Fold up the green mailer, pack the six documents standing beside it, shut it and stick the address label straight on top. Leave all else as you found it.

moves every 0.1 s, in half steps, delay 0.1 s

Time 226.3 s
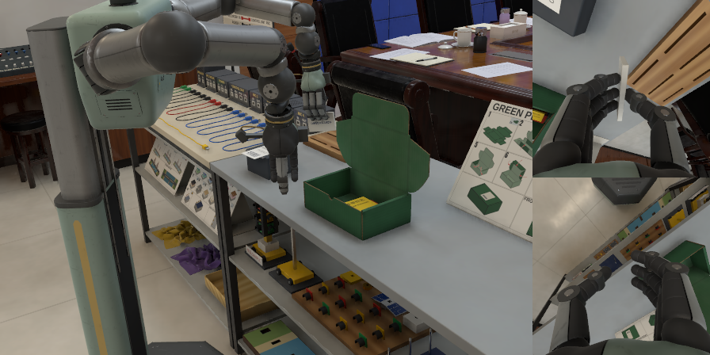C522 R502630561501598518505482598028t500476645i523523646m500522647r477522646e461539490 L531642715511599495539501592004t500512644i523491646m500490646r477490646e463552755

L466494407479472509500
L466494407479472509500e513498493
L466496407478472511500
L466496407478470511500
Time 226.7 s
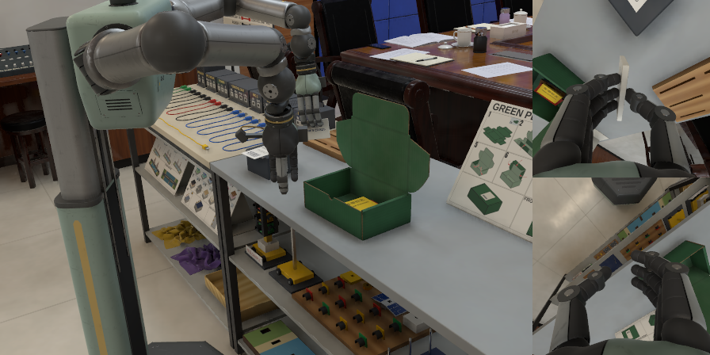C522 R502630561501598518505482598028t500476645i523523646m500522647r477522646e461539489 L524641695507598482517517597004t500512644i523491646m500490646r477490646e465552753

L468496408479470509500
L476496410480472507500
L486496411478474507500
L500500411478474504500e526506482
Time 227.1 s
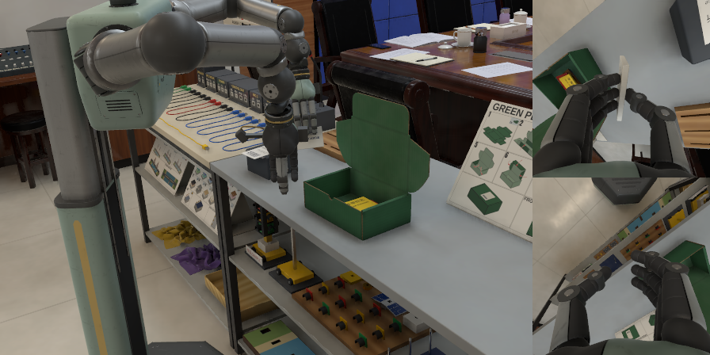C522 R502630561501598518505482598028t500476645i523523646m500522647r477522646e461539489 L519640674506595469494532595004t500512644i523491646m500490646r477490646e469555751

L512502414478476502500e531510476
L528504415478476502500e537518474
L542506418478476499500e537522470
L553504417479478498500
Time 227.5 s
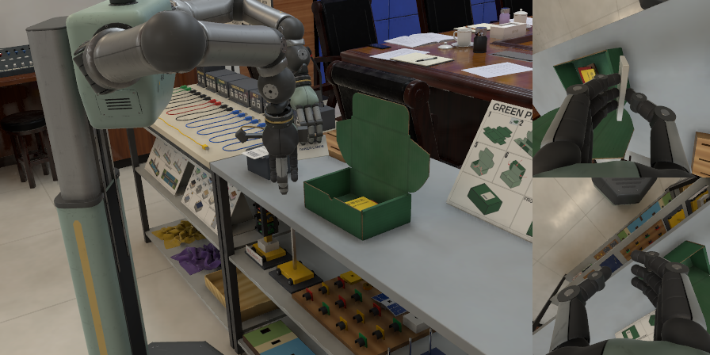C522 R502630561501598518505482598028t500476645i523523646m500522647r477522646e461539490 L524641655511589456476546586004t500512644i523491646m500490646r477490646e477558745

L556504417480478496500
L559506416478478495500
L560508419478478495500
L554516425480480496500e533536459
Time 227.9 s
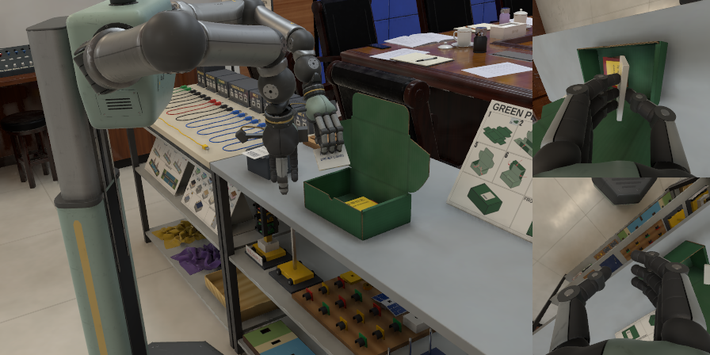C522 R502630561501598518505482598028t500476645i523523646m500522647r477522646e461539490 L537643637521581445464559573004t500512644i523491646m500490646r477490646e485564737

L548526432480482494500e529540459
L536550449480486491500e517552468
L524570468481490490500
L514582483483494489500
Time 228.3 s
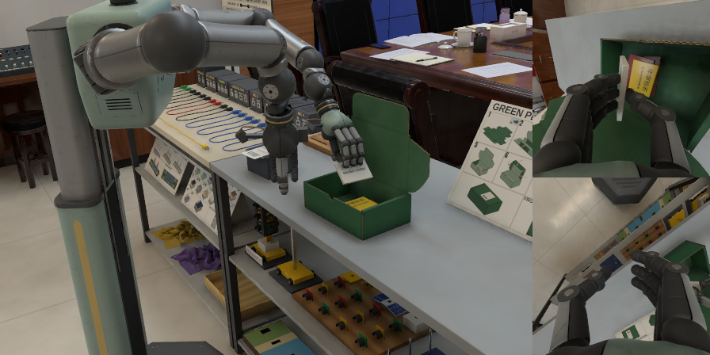C522 R502630561501598518505482598028t500476645i523523646m500522647r477522646e461539489 L547651623531571437459570559004t500512644i523491646m500490646r477490646e489575730

L506580492485498490500
L503564499
L499542502t500494498m500506498r500506498
L499520502
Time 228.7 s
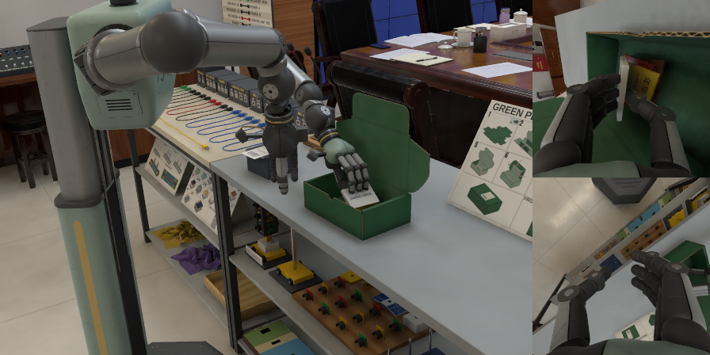C522 R502630561501598518505482598028t500476645i523523646m500522647r477522646e461539489 L549666621535564432461576552004t500512644i523491646m500490646r477490646e488585727

hold
hold
hold
L499500502
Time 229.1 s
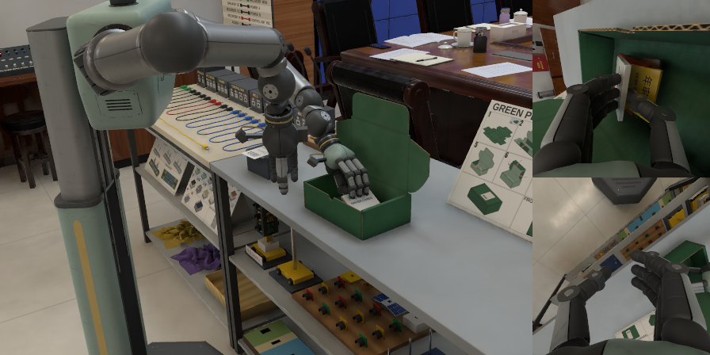C522 R502630561501598518505482598028t500476645i523523646m500522647r477522646e461539489 L549668621536564432462576552004t500513645i523491646m500491646r477490646e488586727

Lt500494498i500503499m500503499r500504499
Lt500498500i500501500m500501500r500501500
L496498503t500501500i500499500m500499500r500499500
L495498504
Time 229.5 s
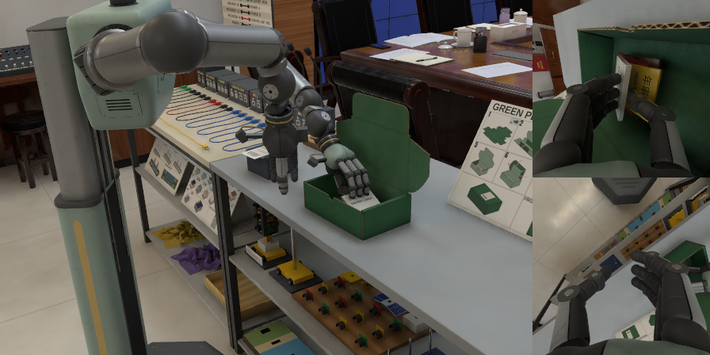C522 R502630561501598518505482598028t500476645i523523646m500522647r477522646e461539489 L549668621536564432462576552005t500514646i523491646m500490646r477490647e488586727

Li500499500m500499500
L496498503t500501500i500498500m500499500r500499500
L494496506t500503500i500496500m500497500r500497500
L488494518t500507499i500493500m500493500r500493500
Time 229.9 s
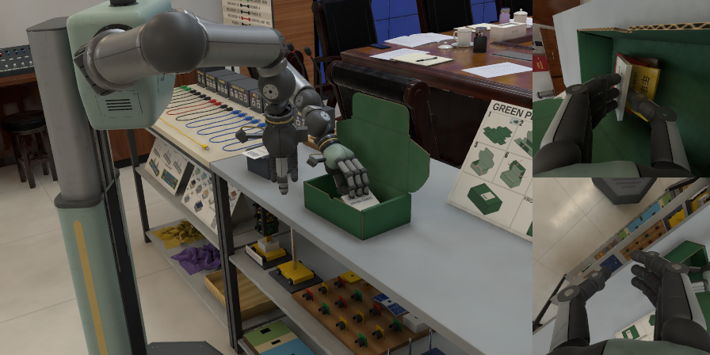C522 R502630561501598518505482598028t500476645i523523646m500522647r477522646e461539489 L548668621536564432462576552008t500515646i523490646m500489646r477488646e487586728

L483486532t500509499i500490500m500490500r500490500
L480468533504500502500i500491500m500491500e487472529
L483448527507500504500t500504500i500494501e497454523
L484426521512502507500
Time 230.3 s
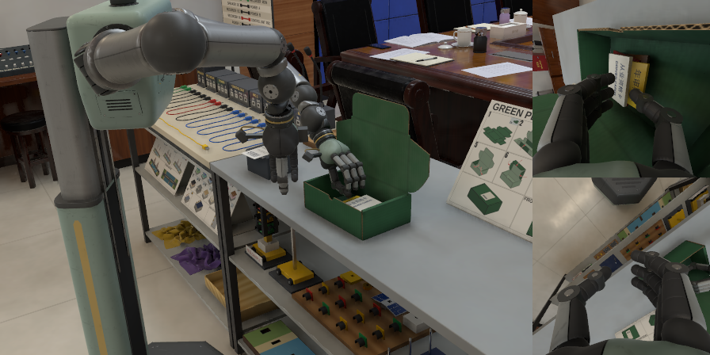C522 R502630561501598518505482598028t500476645i523523646m500522647r477522646e461539489 L545663627535566433461575553026t500523645i523480646m500479646r477479646e484580734

L482414520519506508500
L474422531523512508500
L461444547526518507500
L448470563528526506500
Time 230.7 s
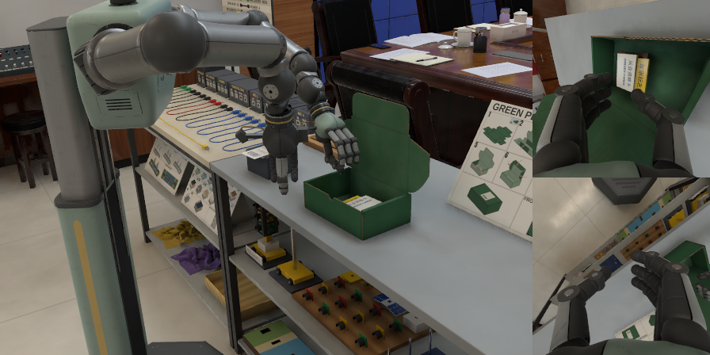C522 R502630561501598518505482598028t500476645i523523646m500522647r477522646e461539489 L540647634528576441461565566028t500524645i523478647m500478646r477478647e484567738

L440486574531532505500
L433494578534534505500e490456515
L433496578534534505500e490456510
L431496579534536505500
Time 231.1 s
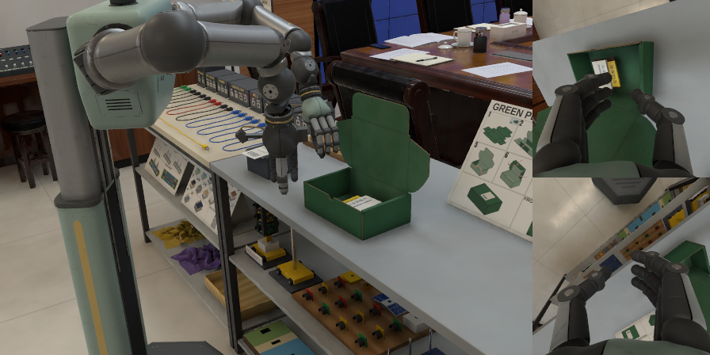C522 R502630561501598518505482598028t500476645i523523646m500522647r477522646e461539489 L526644649514589456477546585028t500524645i523478647m500478646r477478647e480558743

L431498579534536505500
L431498579534536505500
L436498572533532506500
L458498545520520504500
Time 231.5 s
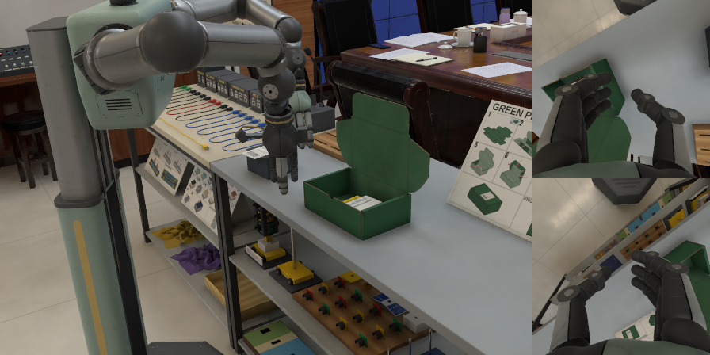C522 R502630561501598518505482598028t500476645i523523646m500522647r477522646e461539489 L510644669501598479502521598028t500524645i523478647m500478646r477478647e477552745

L485498515508508502500
hold
hold
hold
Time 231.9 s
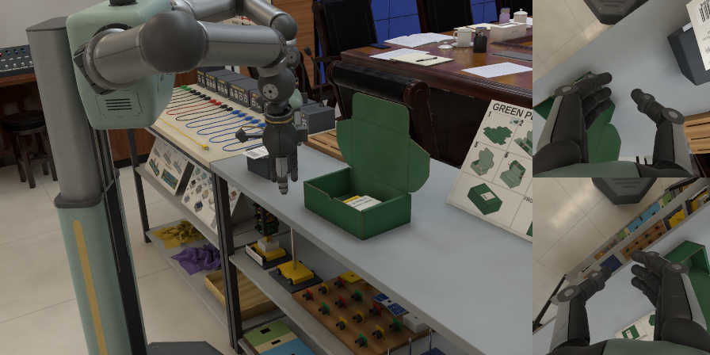C522 R502630561501598518505482598028t500476645i523523646m500522647r477522646e461539490 L508644670499598482505518598028t500524645i523478647m500478646r477478647e477552745

hold
L496498500
L495498502
hold
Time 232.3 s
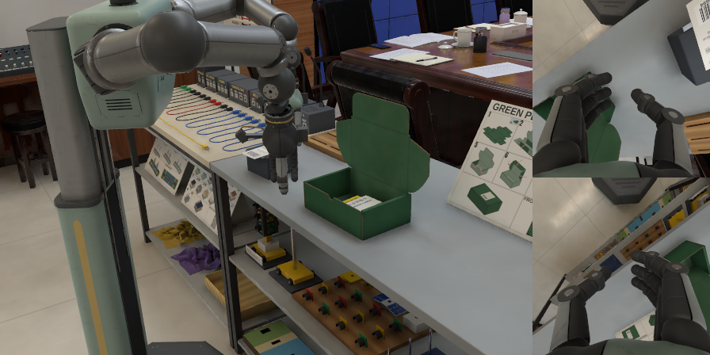C522 R502630561501598518505482598028t500476645i523523646m500522647r477522646e461539489 L508644670499598482505518598028t500524645i523478647m500478646r477478647e477552745

hold
hold
B501497503
B502490512
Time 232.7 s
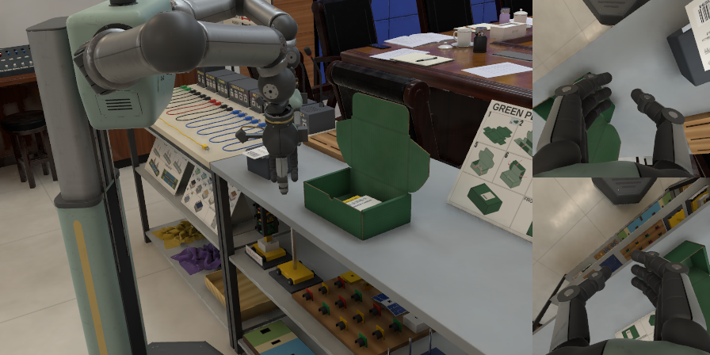C522 R502630561501598518505482598028t500476645i523523646m500522647r477522646e462539489 L508644671499598482505518598028t500524645i523478647m500478646r477478647e476552745

B505479525
B507468538
B510458549
B513450559
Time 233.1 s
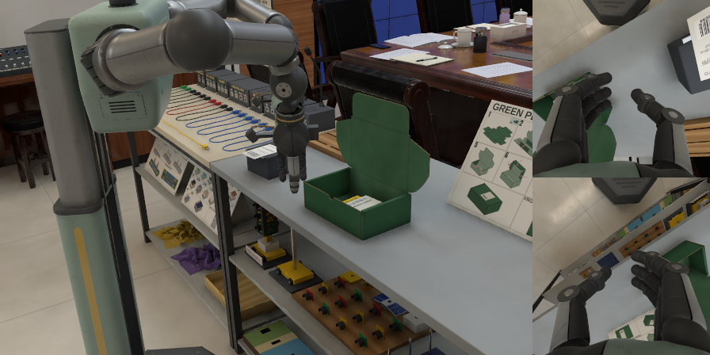C522 R513630559499598517492483598028t500476645i523523646m500522647r477522646e478539484 L503644669502598482492518598028t500524645i523478647m500478646r477478647e465552739

B515444567
B516441572
B517439574
B517437576
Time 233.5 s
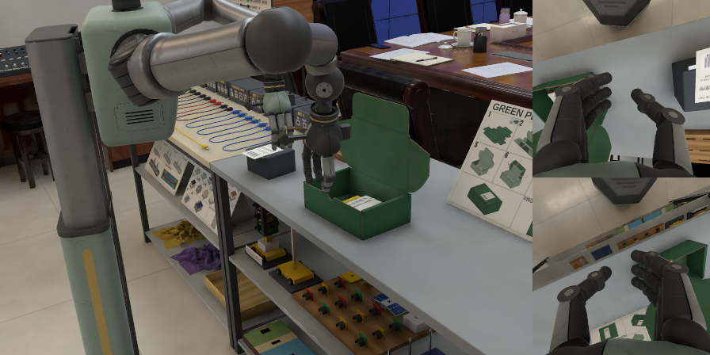C522 R528630558496598517474482595028t500476645i523523646m500522647r477522646e512539478 L498644664505598483474518595028t500524645i523478647m500478646r477478647e445552725

B516439573
B515444568
B513450561
B511458551
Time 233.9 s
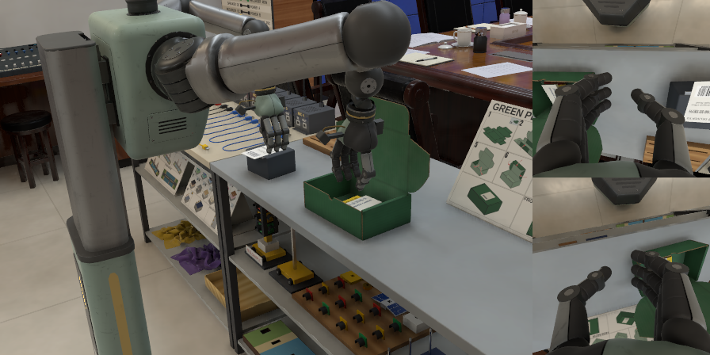C522 R545630561492598516454482587028t500476645i523523646m500522647r477522646e545539479 L494644658508598485455517587028t500524645i523478647m500478646r477478647e428552707

B508468539
B505478527
B502488515
hold
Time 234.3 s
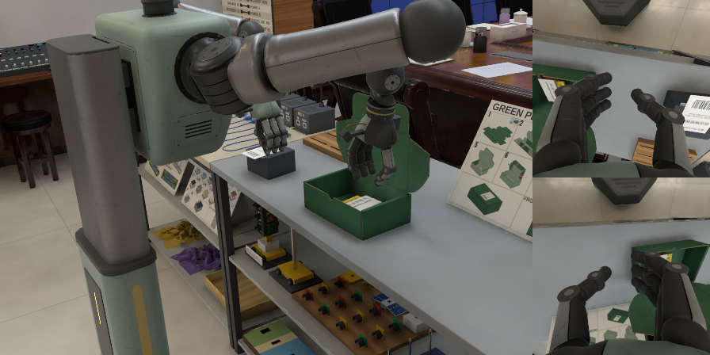C522 R551630563491598515447482583028t500476645i523523646m500522647r477522646e559539482 L492644656509598485447517583028t500524645i523478647m500478646r477478647e422552699

hold
hold
hold
hold
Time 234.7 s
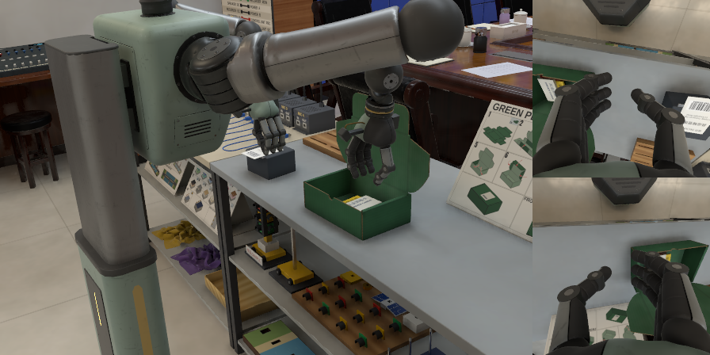C522 R551630564491598515447482583028t500476645i523523646m500522647r477522646e559539482 L491644656510598485447518583028t500524645i523478647m500478646r477478647e423552699

hold
hold
hold
hold
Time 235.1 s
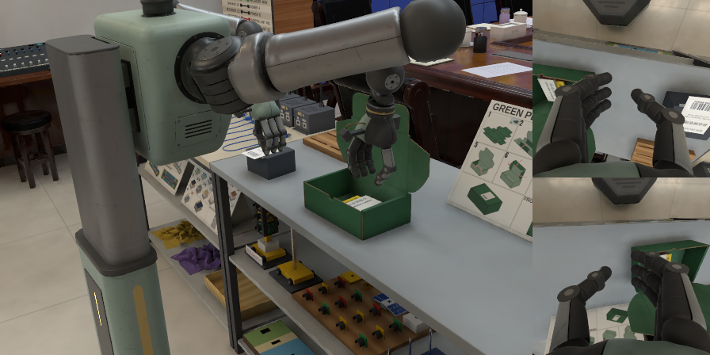C522 R551630564491598515447482583028t500476645i523523646m500522647r477522646e559539482 L492644656510598485447518583028t500524645i523478647m500478646r477478647e423552699

R502498501500496500500 L502498501500504500500
R520500509499478497500 L520494509503522499500
R540504519498460495500 L540490519505542498500
R549506524499450493500 L549488524507550499500
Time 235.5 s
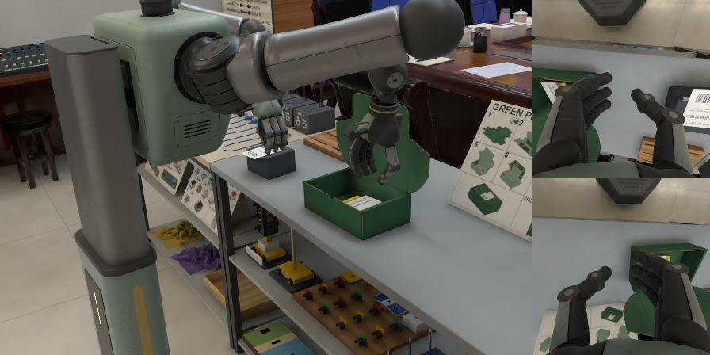C522 R555630566490599513434484574028t500476645i523523646m500522647r477522646e560538486 L496643658508599486462516591028t500524645i523478647m500478646r477478647e427551698

R550504525499448493500 L550488525507550499500
R549502522499448493500e509484550 L549488522506552497500
R545502522499450493500 L545488522506552497500
R545502522499450493500 L544488524508550498500
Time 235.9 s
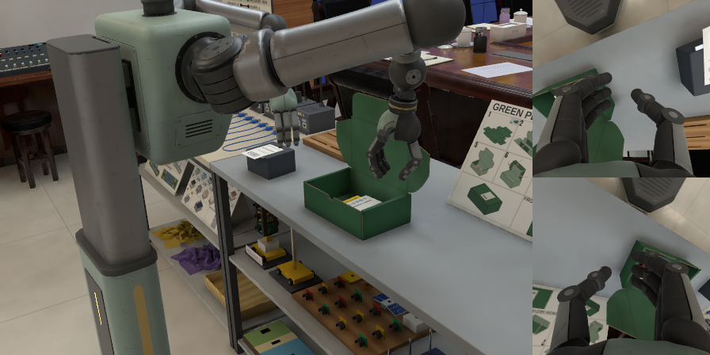C522 R567632571491599508410488543028t500476645i523523646m500522647r477522646e562535496 L507641664503599488500512599028t500524645i523478647m500478646r477478647e439547695

R547504523498450492500 L547488523508550498500e554478479
R549504524498450492500 L549488524508552498500e556478476
R550502525499448493500 L550488525508552498500e554480475
R549502524499448493500 L549488524506552497500e553484474
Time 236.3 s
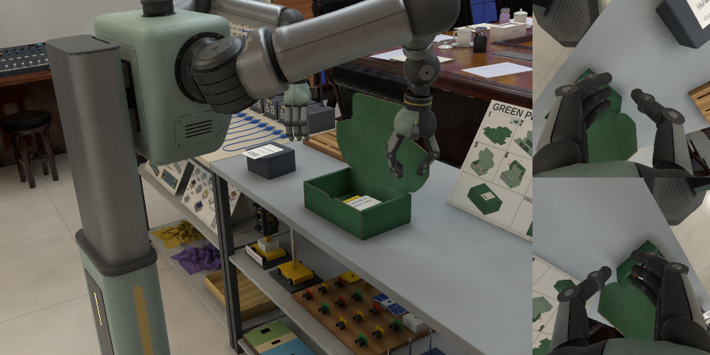C522 R578633577493600504400493506028t500476645i523523646m500522647r477522646e563533507 L518638670501600493538507592028t500524645i523478647m500478646r477478647e450543691

R547504523499448493500 L546488520505552498500e548484474
R547504523499448493500e502506551 L547486523508552498500
R548502521499448493500e502512547 L547488523508552498500
R548504521498448492500 L547488523508552498500
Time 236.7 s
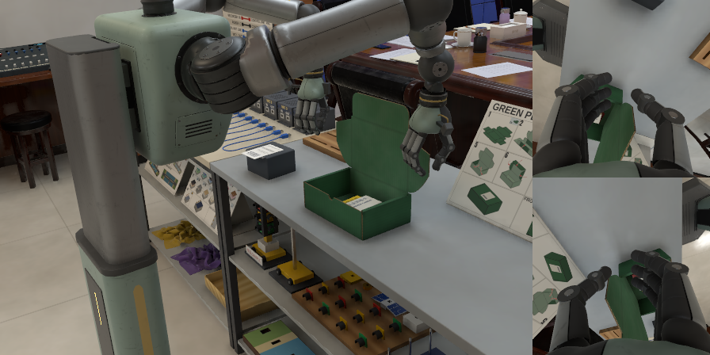C522 R588634582497600501406497467028t500476645i523523646m500522647r477522646e563533517 L528636675500600497570502571028t500524645i523478647m500478646r477478647e460539685

R545502522499452493500 L543488521508548498500
R525500513500472496500e501512528 L525492513505528498500
Re502510508 L507496504501510498500
hold
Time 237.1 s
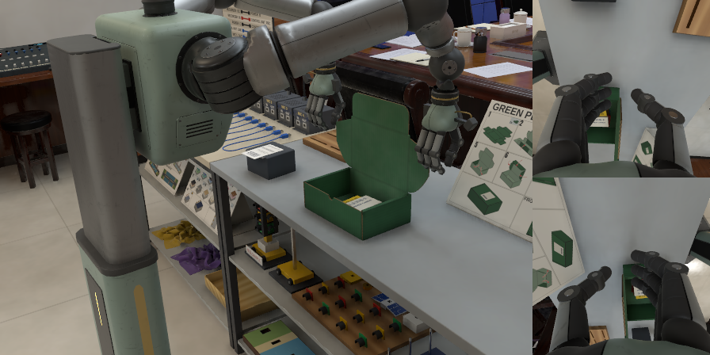C522 R595634585500600500415500447028t500476645i523523646m500522647r477522646e563534522 L535635679500600500585500553028t500524645i523478647m500478646r477478647e465537681

R496496498501500498500
hold
hold
hold
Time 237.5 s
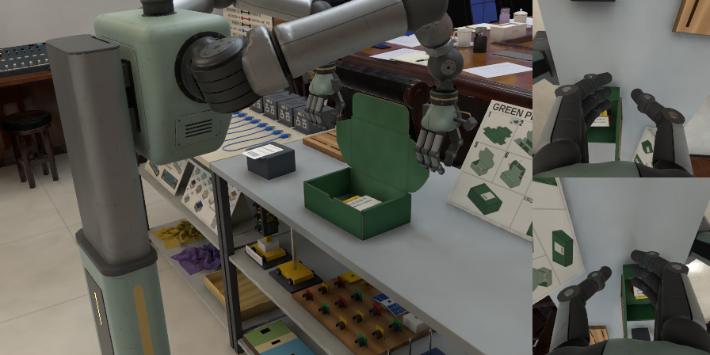C522 R595634585500600500415500447028t500476645i523523646m500522647r477522646e563534522 L535635679501600500585500553028t500524645i523478647m500478646r477478647e465537681

L497500501
hold
hold
hold
R485500524t500501500i500499500m500498499r500499500 L522498464t500498500i500502500m500501500r500502500
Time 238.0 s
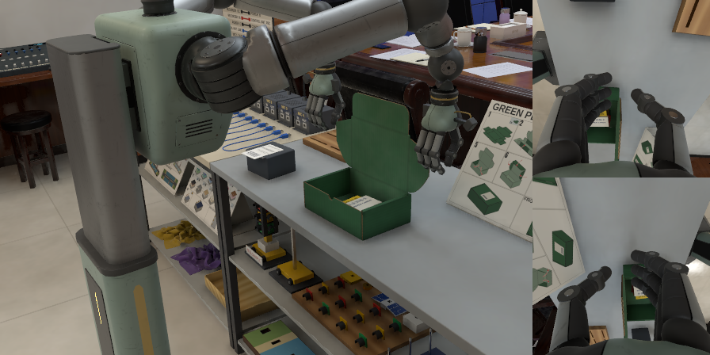C522 R595634585500600500415500447028t500476645i523523646m500522647r477522646e563534522 L535635679501600500585500553028t500524645i523478647m500478646r477478647e465537681

R473500547t500504500i500496500m500494499r500496500 L543498432t500495500i500505500m500505500r500505500
R470500547m500495500 L540498433i500505500
R477498535t500504500i500496500m500496500r500496500 L526500455t500495500i500505500m500505500r500505500
R482498525t500504500i500496500m500496500r500496500 L512498473t500495500i500505500m500505500r500505500
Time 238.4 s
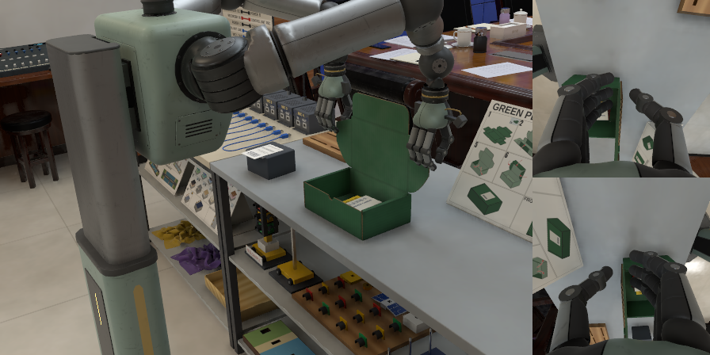C522 R590635593500600500415500447021t500479644i523519646m500518646r477519646e562535529 L543635668500600500585500553020t500520645i523482647m500482646r477482647e473538675

R488498514t500504500i500496500m500495500r500496500 L504498484t500495500i500505500m500505500r500505500
R493498505t500504500i500496500r500496500 Lt500495500i500505500m500505500r500505500
Rt500504500i500496500m500496500r500496500 Lt500495500i500506500m500505500r500505500
Rt500504500i500496500m500495500r500496500 Lt500495500i500506500m500505500r500505500
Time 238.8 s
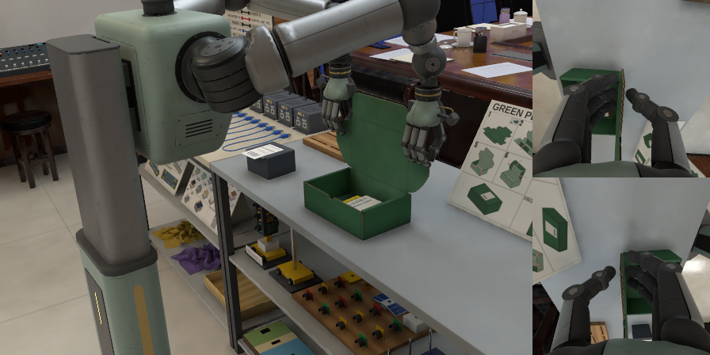C522 R588634596500600500415500447012t500484644i523515646m500513646r477514646e562535531 L544635665500600500585500553009t500515645i523488647m500487647r477488647e474539674

Rt500504500i500496500r500496500 L498498499t500495500i500506500m500505500r500505500
Rt500504500i500496500m500495500r500495500 Lt500495500i500505500m500505500r500505500
Rt500504500i500496500m500495500r500495500 Lt500497500i500501500m500505500r500505500
Rt500504500i500496500m500495500r500495500 Lt500493497i500505498m500503499r500503499
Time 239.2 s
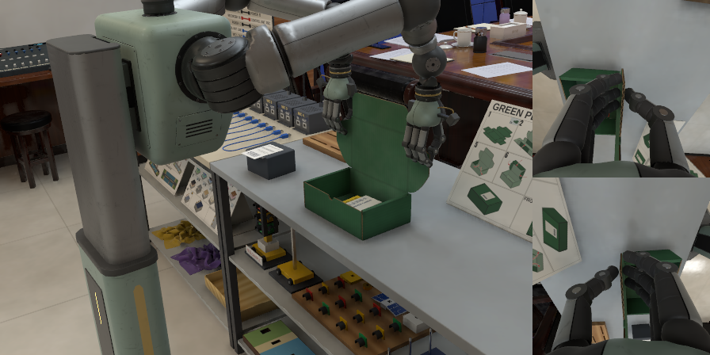C522 R589635596500600500415500447002t500488644i523510646m500508647r477509647e562535531 L544635665501600500585500553000t500511646i523493648m500493647r477493647e474539674

Rt500504500i500496500m500499500r500495500 Lt500485492i500509495m500506496r500506496
Rt500499500i500495500m500500499r500499500 Lt500479488i500512494m500509495r500509495
Rt500507497i500498499m500495498r500496498 Lr500509495
Rt500514493i500495497m500490496r500492496 Lm500509496r500510495
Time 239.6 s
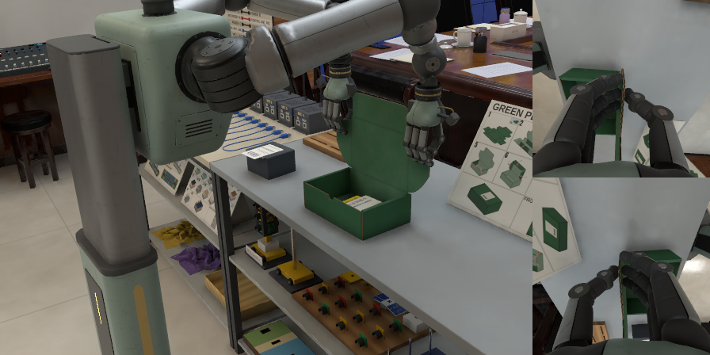C522 R589634596500600500415500447001t500489645i523505646m500508647r477507647e562535531 L544635665500600500585500553000t500509644i523494647m500494646r477494646e474539674

Rt500520489i500493495m500487494r500489494
Rt500518490i500494497 Lr500510496
R496496498501500498500m500486494r500489495
L496496498
